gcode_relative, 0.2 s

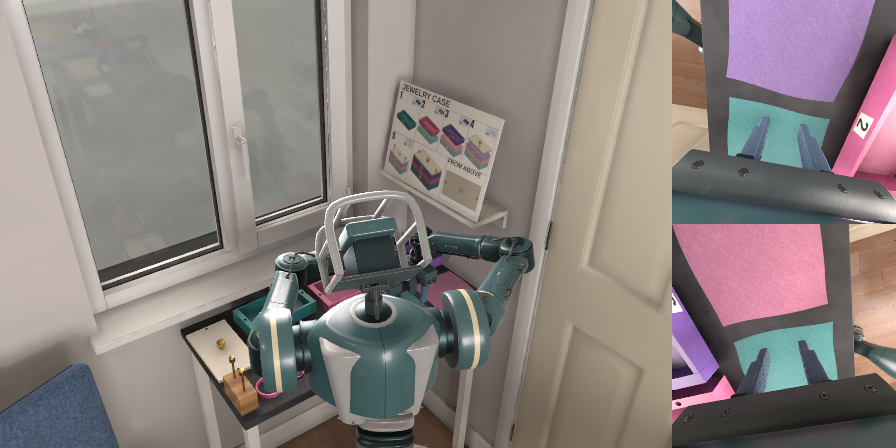R 500 -237 43, 0 0 -100, -92 -40 0, 40. L 455 -119 40, 0 1 -100, 92 39 0, 39. Base. Camera -979 203 1240, 85 -11 -52, -14 -99 -2

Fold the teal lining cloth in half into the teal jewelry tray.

T1 G91 G1 X0.5 Y-0.2 Z-7.0 A0.5 B-0.1 C0.0 S40.3
T2 G91 G1 X-2.0 Y-0.9 Z-6.9
